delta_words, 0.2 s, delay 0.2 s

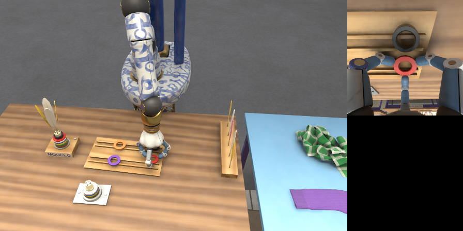R -80 871 659, -3 98 -20, 79 -10 -61, 49, tips 0 -32 133, 28 16 133, -28 16 133. Base. Camera 885, 0 69 72, 100 -1 0

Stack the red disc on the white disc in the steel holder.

R down 3 open 1i500500500m500500500 B500500500
